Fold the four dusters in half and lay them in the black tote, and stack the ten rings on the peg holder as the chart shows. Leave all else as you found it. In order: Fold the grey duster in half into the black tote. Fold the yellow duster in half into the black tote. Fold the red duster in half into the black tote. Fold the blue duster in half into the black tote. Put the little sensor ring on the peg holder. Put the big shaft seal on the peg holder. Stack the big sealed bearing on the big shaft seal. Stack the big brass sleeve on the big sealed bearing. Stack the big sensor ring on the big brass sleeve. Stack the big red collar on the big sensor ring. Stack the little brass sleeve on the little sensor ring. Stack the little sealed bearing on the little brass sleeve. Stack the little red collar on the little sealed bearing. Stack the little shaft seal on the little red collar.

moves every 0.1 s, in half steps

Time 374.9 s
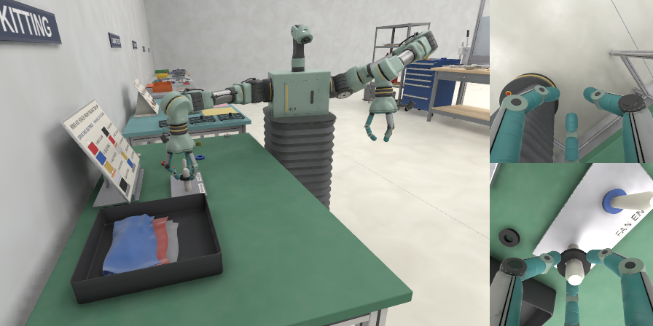C521 R441604486500600501593499538041t500475646i526517647m474516647e439553556 L623588520501598483506483402038t500527646i523487646m477487646e674510573

R501510504
R501510504
R501510504
R501508502
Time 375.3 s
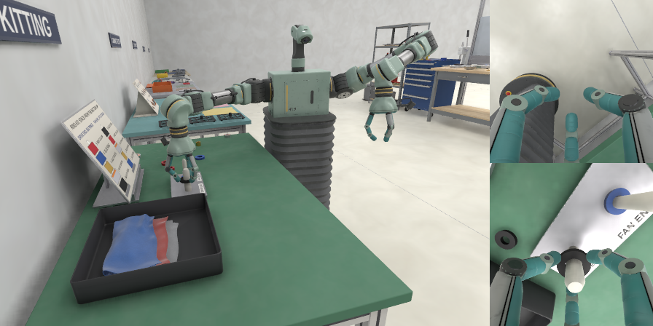C521 R441606486500600501593499538041t500475646i526517647m474516647e439554557 L623588520501598483506483402038t500527646i523487646m477487646e674510573

R501508502
R501510502
R500510503
R501510504
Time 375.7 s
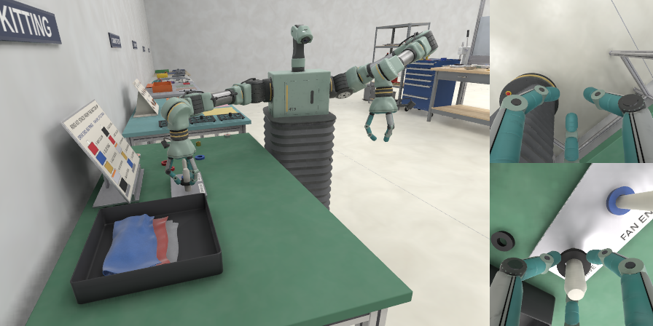C521 R441608486501600501593499538041t500475646i526517647m474516647e439556557 L623588520501598483506483402038t500527646i523487646m477487646e674510573

R501510504
R501510502
R501510502
R501510502
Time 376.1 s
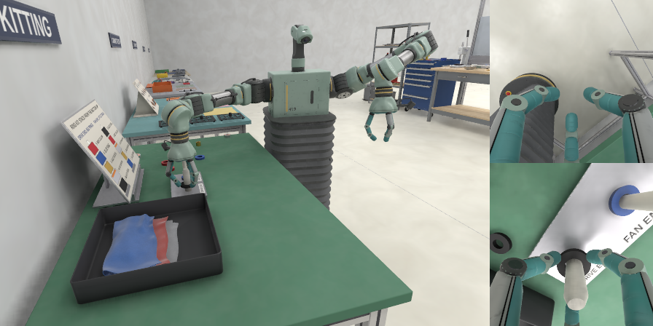C521 R441611486501600501593499538041t500475646i526517647m474516647e439557557 L623588520501598483506483402038t500527646i523487646m477487646e674510573

R501510504
R500508503
R500508503
R501506502
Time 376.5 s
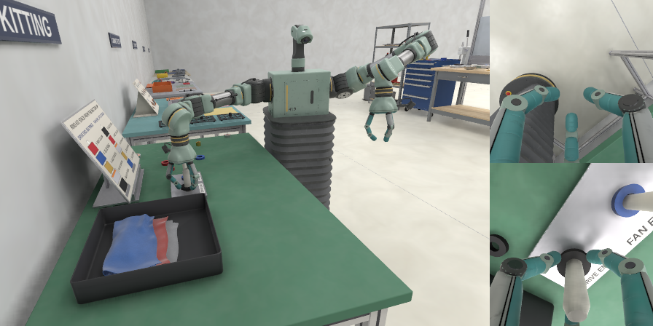C521 R441613486501600501593499538041t500476646i526517647m474516647e439558557 L623588520501598483506483402038t500527646i523487646m477487646e674510573

R501506502
R501506502
R500506503
R501504504
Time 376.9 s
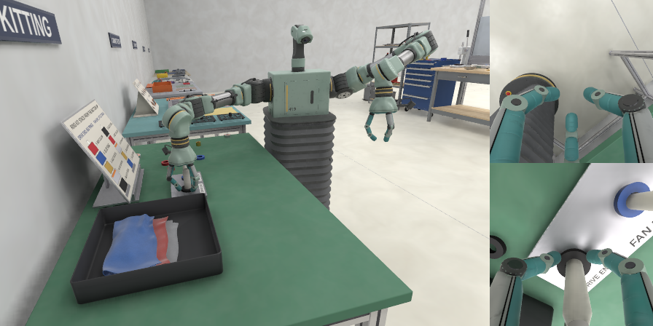C521 R441615486501600501593499538041t500476646i526517647m474516647e439559557 L623588520501598483506483402038t500527646i523487646m477487646e674510573

hold
R501500502
hold
hold
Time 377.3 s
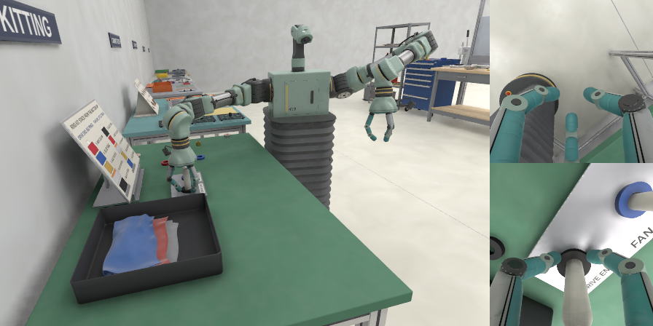C521 R441615486501600501593499538041t500475646i526517647m474516647e439559557 L623588520501598483506483402038t500527646i523487646m477487646e674510573

hold
Rt500504499i494497498m506497498
Rt500501500i499500500m501500500
Rt500498500i501501500m499501500
Rt500497500i502501500m498501500
Rt500496500i503502500m497501500
Rt500490500i507503500m493503500
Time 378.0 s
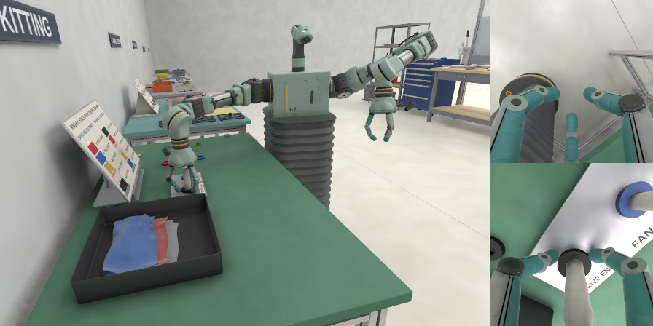C521 R441615486500600501593499538049t500471647i529519647m472518647e439559557 L623588520501599483506483402038t500527646i523487646m477487646e674510573

Rt500486500i511505500m487506500
Ri509503500m486506499
Ri505501500m489505499
Rt500498500i501500500m495502500
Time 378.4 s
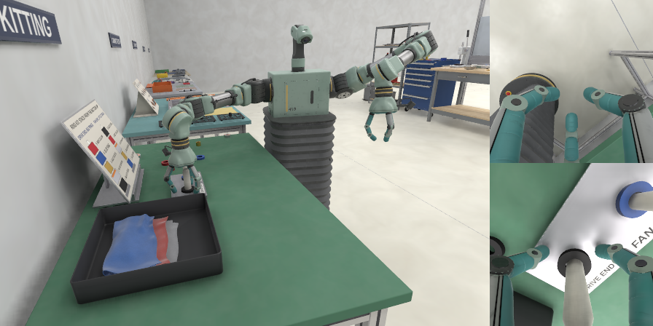C521 R441615486500600501593499538073t500458647i538522647m458524646e439559557 L623588520501598483506483402038t500527646i523487646m477487646e674510573

R501496504m503498500
Rm506497501
R501492504m505497500
R503490503i499499500
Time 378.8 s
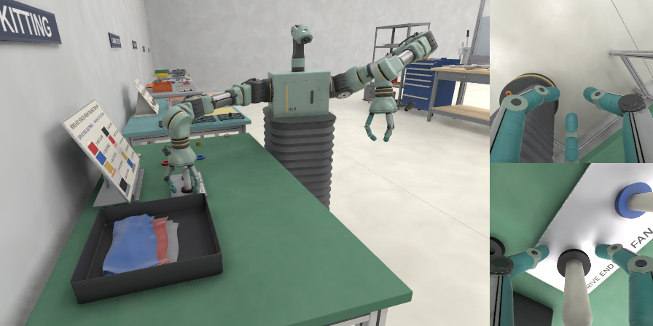C521 R441615486500600501593499538070t500458647i538522647m462522647e439559557 L622588520501598483506483402038t500527646i523487646m477487646e674510573

R501484502
R501482502
R501478502
R503472503
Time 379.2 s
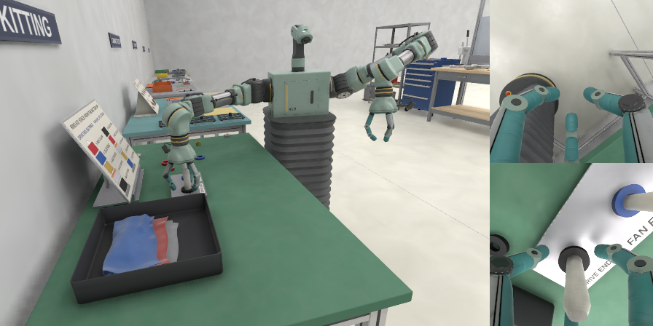C521 R441612486500600501593499538069t500458647i537521647m463521646e439558557 L623588520501598483506483402038t500527646i523487646m477487646e674510573

R503462503
R503456503
R503450503
R503446503
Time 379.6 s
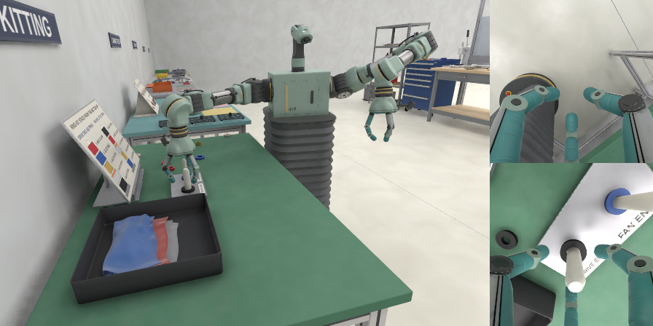C521 R441604486500600500593499538069t500458647i537521647m463521646e439554557 L623588520501598483506483402038t500527646i523487646m477487646e674510573

R503444503
R500446506
R499450508
R498454510
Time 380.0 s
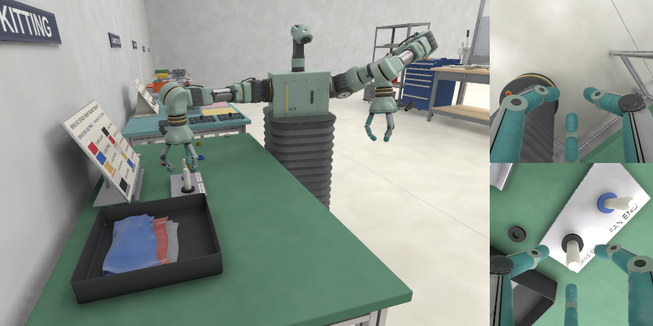C521 R440595487500600500593499538069t500458647i537521647m463521646e439549556 L623588520501598483506483402038t500527646i523487646m477487646e674510573

R498462510
R498470510
R499480511
R499484508
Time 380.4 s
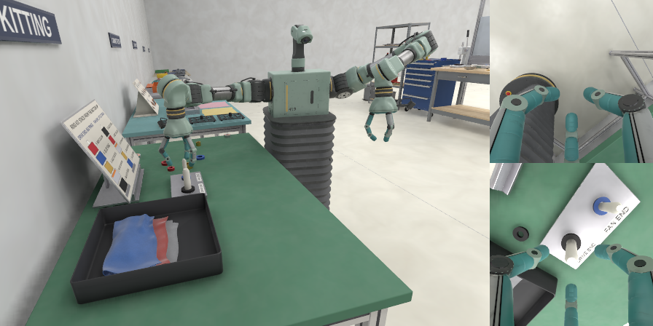C521 R440590488500600500593499537069t500458647i537521647m463521646e439545557 L623588520501598483506483402038t500527646i523487646m477487646e674510573

R501488507
R501492504
hold
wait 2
R498496513
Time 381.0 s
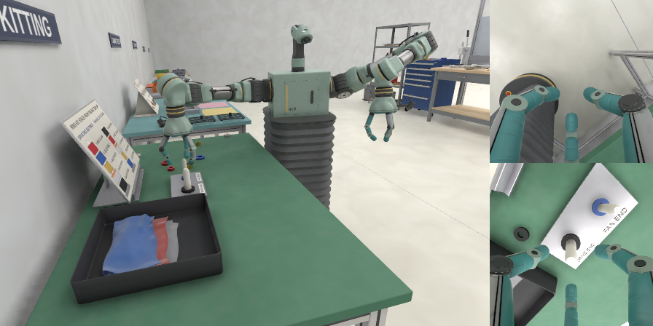C521 R440590488500600501593499538069t500458647i537521647m463521646e439545558 L623588520501598483506483402038t500527646i523487646m477487646e674510573

R494494524
R486494539
R482492550500502500500
R474492565500504500500
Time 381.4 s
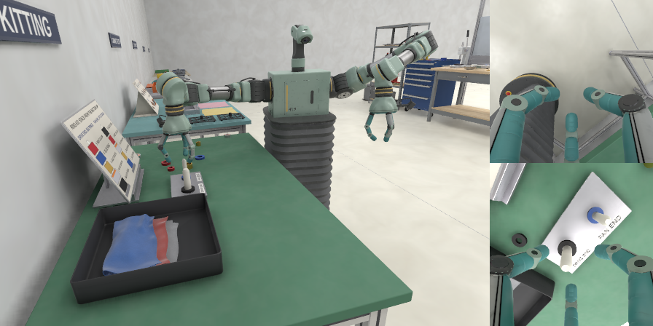C521 R437589494500600501593500537069t500458647i537521647m463521646e434545563 L623588520501599483506483402038t500527646i523487646m477487646e674510573

R471492573
R469492580499504498500
R467490581
R467490581500504500500
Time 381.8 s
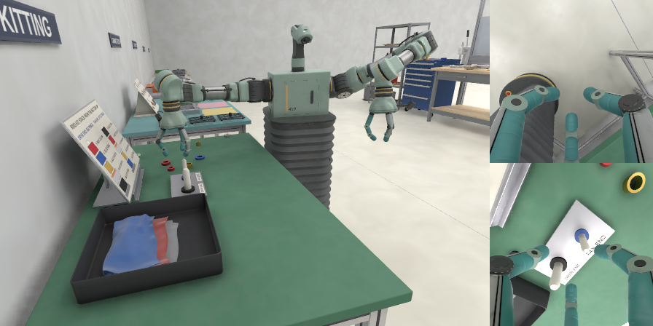C521 R431588508501600500594500535069t500458647i537521647m463521646e425547577 L622588520501598483506483402038t500527646i523487646m477487646e674510573

R467492581
R467494584500504500500
R466494586500504500500
R463496588500504500500
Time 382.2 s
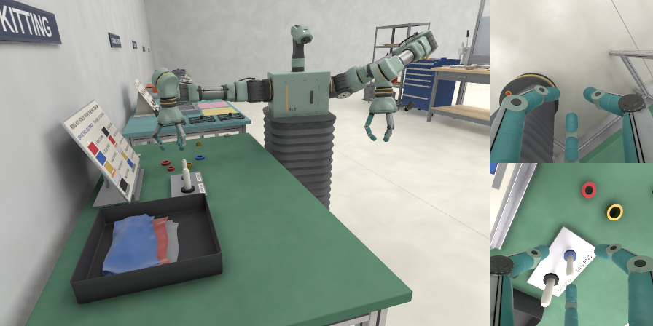C521 R425587523500600499594500533069t500458647i537521647m463521646e419548591 L622588520501599483506483402038t500527646i523487646m477487646e674510573

R460498591500504500500
R457500593500504500500
R455502595500504500500
R455504595503504500500
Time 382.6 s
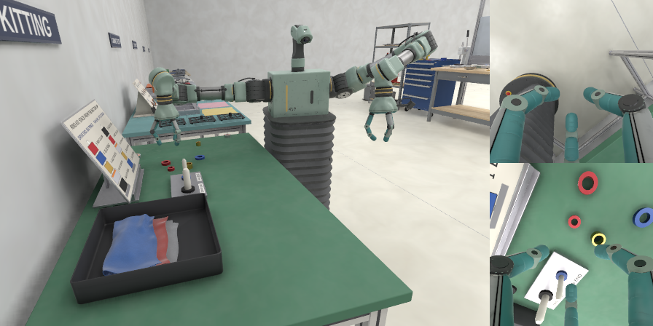C521 R417588540500600499595500530069t500458647i537521647m463521646e415551608 L622588520501598483506483402038t500527646i523487646m477487646e674510573

R455504595503504500500
R457504596500504500500
R455504598500506500500e501498589 Le497504497
R455504598e508484591
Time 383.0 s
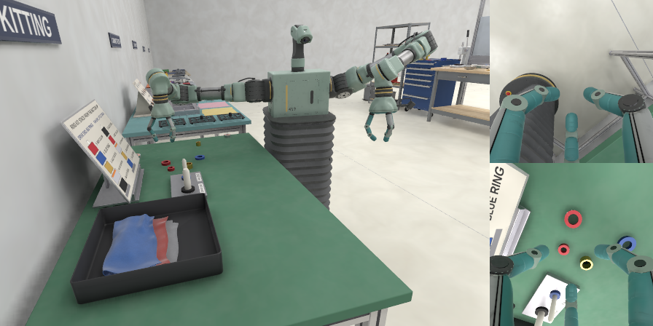C521 R408589558500600499596500527069t500458647i537521647m463521646e415554625 L622588520501599483506483402038t500527646i523487646m477487646e674510573

R454502596501504502500e512474587
R451502590500504500500e512484575
R450506583500506500500e514490565
R445508571500506500500e512496550
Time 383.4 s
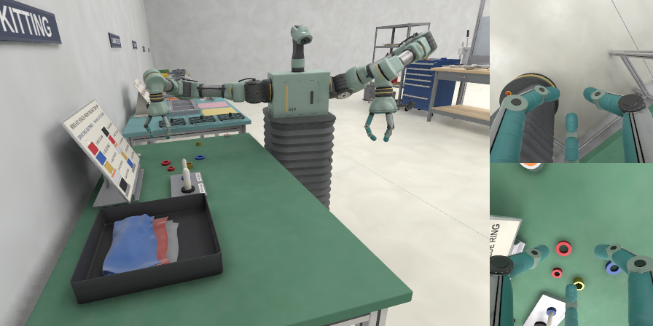C521 R399590574501600499597500525069t500458647i537521647m463521646e417550640 L623588520501598483507483402038t500527646i523487646m477487646e674510573

R442514564e511496540
R440514555500504500500e506498522
R439516548500506500500e503500513
R436516542501506502500e501504504
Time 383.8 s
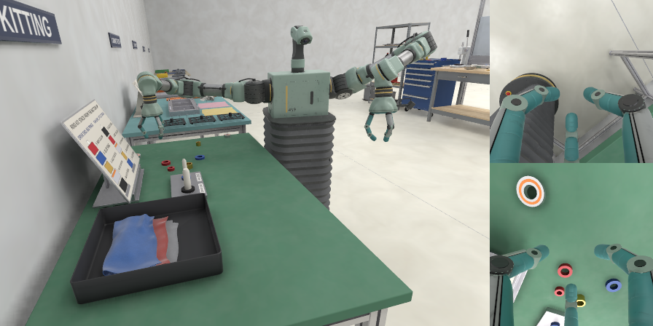C521 R387594585501600499598499522069t500458647i537521647m463521646e419550646 L622588520501598483506483402038t500527646i523487646m477487646e674510573

R435516541501506502500
R438518535
R443518529498504501500
R445518519
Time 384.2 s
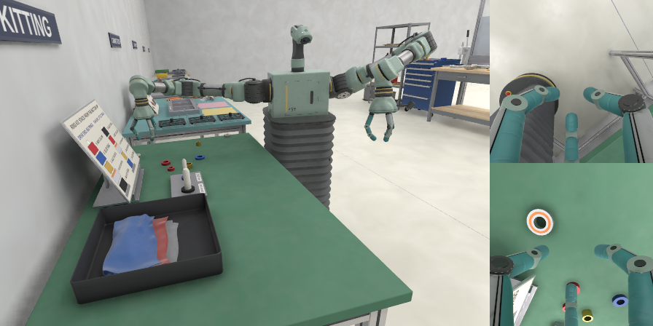C521 R375598591501600500598499519069t500458647i537521647m463521646e419550645 L622588520501598483506483402038t500527646i523487646m477487646e674510573

R448516511500504503500
R453518498501502502500
R458518491
R463520488
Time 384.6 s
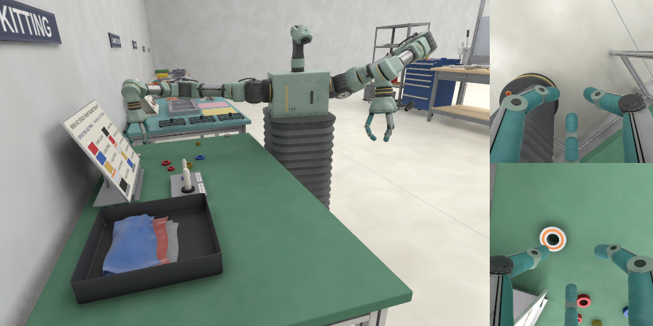C521 R366602592501600500598499517069t500458647i537521647m463521646e417551639 L622588520501598483506483402038t500527646i523487646m477487646e674510573

R467520489
R471520491
R478518493
R483516496
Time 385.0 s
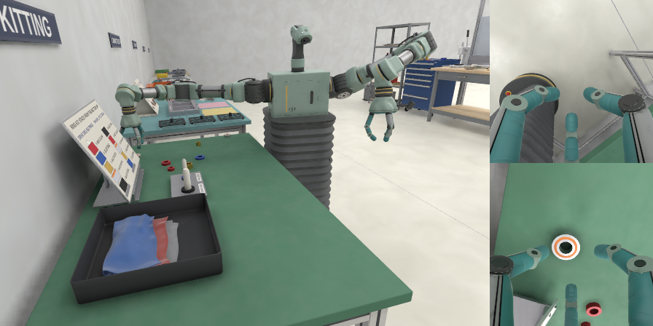C521 R360606589501600500598499517069t500458647i537521647m463521646e416552632 L622588520501598483506483402038t500527646i523487646m477487646e674510573

R490514498
R493510498
R497506500
hold
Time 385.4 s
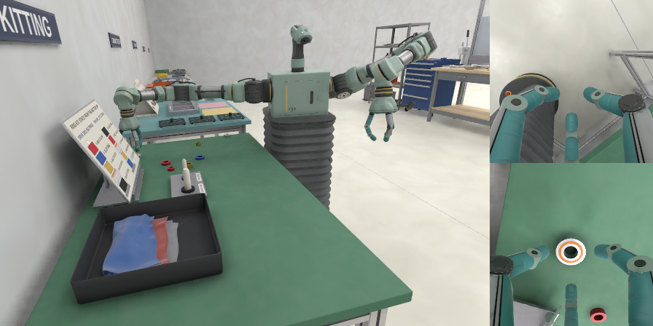C521 R358609589500600500598500517069t500458647i537521647m463521646e415553630 L622588520501598483506483402038t500527646i523487646m477487646e674510573

R501498502
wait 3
R501500502
R501502502
R500506503
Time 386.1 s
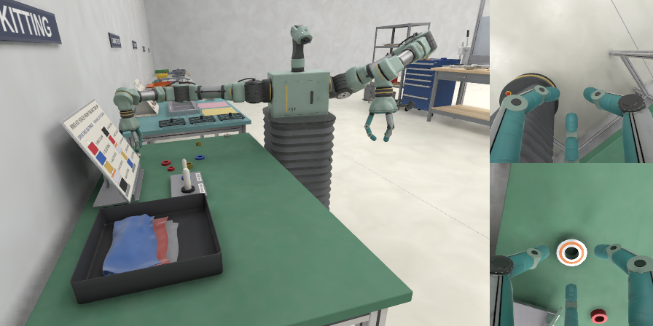C521 R358609588500600500598500517069t500458647i537521647m463521646e415553629 L622588520501598483507483402038t500527646i523487646m477487646e674510573

R501510504
R503514503e499512498
R501516502e500514497 Le499504498
R501518502
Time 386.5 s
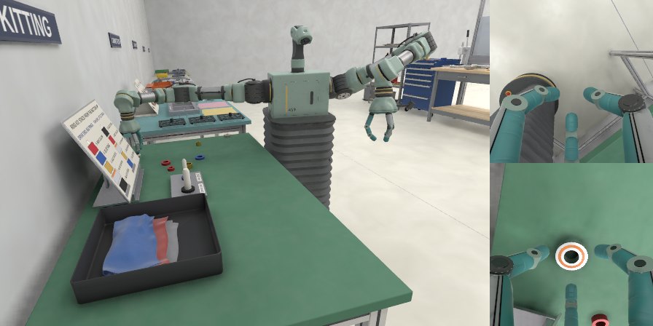C521 R358612589500600500599500517069t500458647i537521647m463521646e415555629 L622588520501599483506483402038t500527646i523487646m477487646e674511573

R500518503
R500516503
R500514503
R501512502
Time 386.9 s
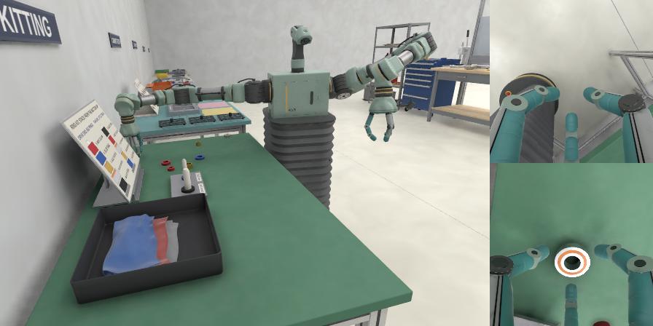C521 R357616589500600500598500517069t500458647i537521647m463521646e415556629 L622588520501598483506483402038t500527646i523487646m477487646e675511573

R501510502
R503506503
R503504503
R503502503
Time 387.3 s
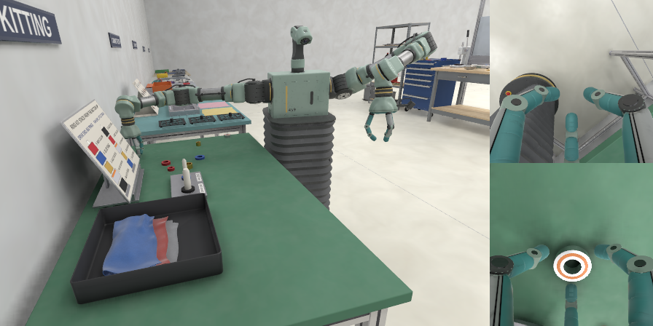C521 R357618589500600500599500517069t500458647i537521647m463521646e415556629 L622588520501598483506483402038t500527646i523487646m477487646e675511573

R501502502
hold
R501500502
hold
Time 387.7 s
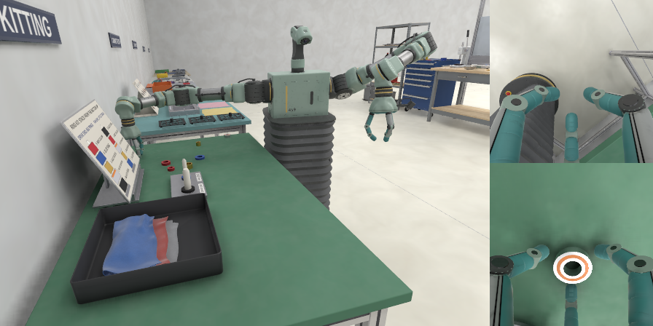C521 R357619589500600500598500517069t500458647i537521647m463521646e415557629 L622588520501598483506483402038t500527646i523487646m477487646e675511573

hold
hold
Rt500505500i495497500m504498500
hold
Rt500505500i495497500m504498500
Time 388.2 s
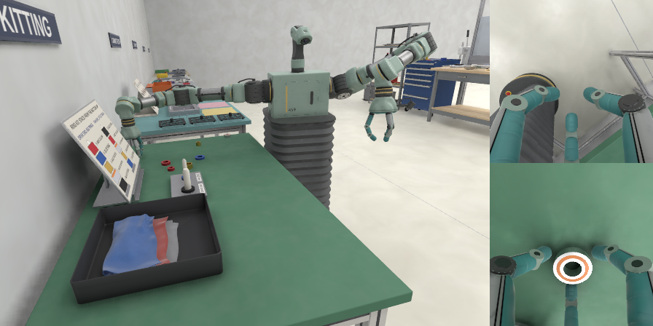C521 R357619589500600500598500517061t500462647i533519647m466520646e415557629 L622588520501598483506483402038t500527646i523487646m477487646e675511573

Rt500505500i495497500m504498500
Rt500505500i495497500m504498500
Rt500505500i495497500m504498500
Rt500505500i495497500m504498500
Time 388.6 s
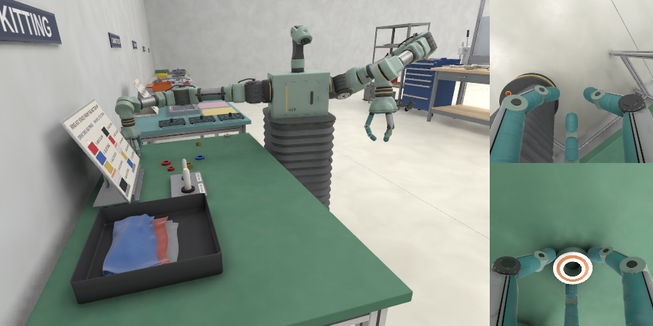C521 R357619589500600500599500517050t500468647i529516647m470517646e415557629 L622588520501598483506483402038t500527646i523487646m477487646e675511573

Rt500505500i495497500m504498500
Rt500505500i499500499m500499500
Rt500502499i495497498m503498499
Rt500507497i489494496m510494497
Rt500512495i483490493m516491494
Rt500513495i482489492m518490493
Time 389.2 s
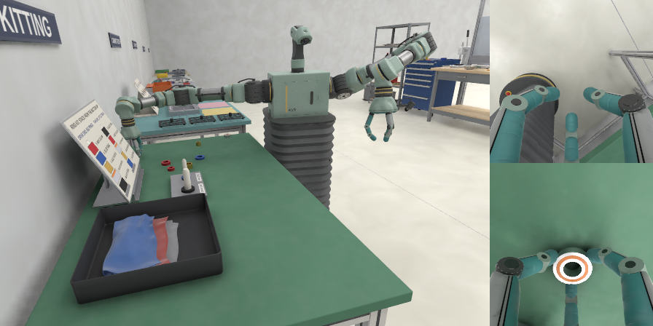C521 R357619589500600500598500517045t500472646i527516647m472516646e415557629 L622588520501598483506483402038t500527646i523487646m477487646e674511573

Ri482490493
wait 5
R503492503
R503490503
R503488503
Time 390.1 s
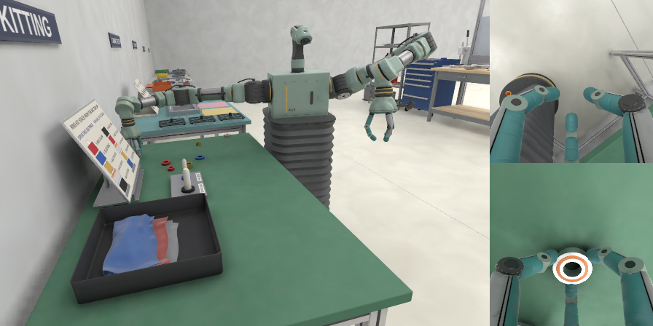C521 R357619589500600500598500517045t500472646i527515646m472516646e415556629 L622588520501598483506483402038t500527646i523487646m477487646e675511573

R501486502
R501484502
R501480502
R504478502
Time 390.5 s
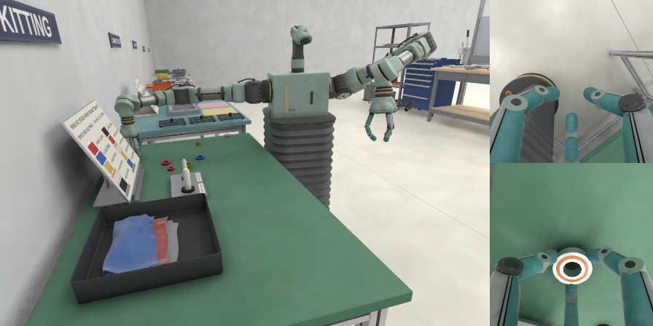C521 R357617589500600500598500517045t500472646i527515646m472516646e415556629 L622588520501598483506483402038t500527646i523487646m477487646e675511573

R504478502
R503480503
R501482502
R501486502
